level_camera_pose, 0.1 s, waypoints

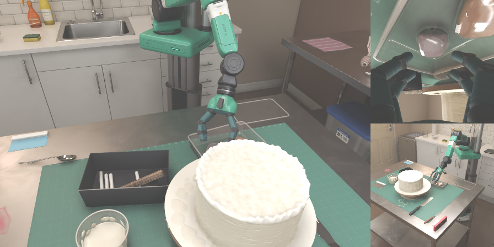R 97 572 722, -22 81 -55, 93 0 -37, 63, tips 18 -39 146, 18 40 146, -18 39 146, -18 -39 146. Camera 638, 0 57 82, 100 0 0
R524643430478581445593500463063t500500500i500500500m500500500r500500500

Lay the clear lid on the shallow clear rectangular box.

R529631438478584451589497455115t500469500i500530500m500530500r500470500
